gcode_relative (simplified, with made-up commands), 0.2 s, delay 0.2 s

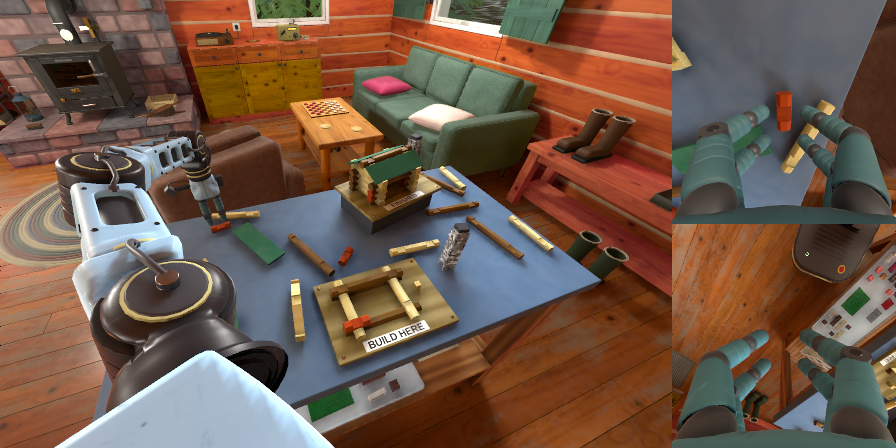R 397 -174 190, 1 -1 -100, -34 94 -1, 32, tips 19 -24 131, 19 24 131, -19 24 131, -19 -24 131. L 222 759 60, 0 0 -100, 20 98 0, 31, tips 19 24 131, 19 -23 131, -19 -23 131, -19 24 131. Base. Head 50 42. Camera 106 66 571, 48 57 -67, 77 -64 0

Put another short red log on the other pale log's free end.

T1 G91 G1 X0.0 Y0.0 Z0.0 A0.0 B0.0 C0.0 S31.5
T2 G91 G1 X0.9 Y-0.4 Z-17.3 A0.0 B0.0 C0.3 S30.8
